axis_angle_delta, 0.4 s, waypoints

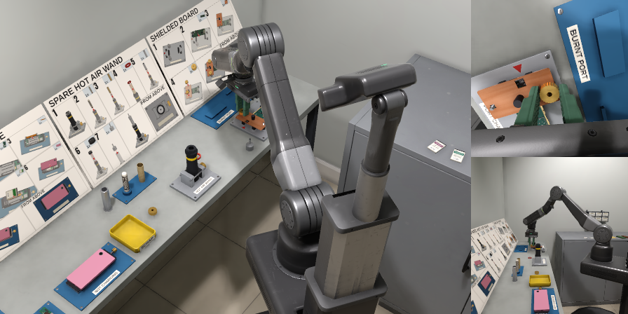R 690 -38 46, 0 0 -100, 93 36 0, 25. Base. Camera -860 496 1385, 69 -23 -69, -31 -95 1

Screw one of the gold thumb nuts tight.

position: 0.0 0.0 0.0; rotation: 0.00 0.00 -1.00 56.4; gripper: 1.7
base: 0.0 0.0 0.0
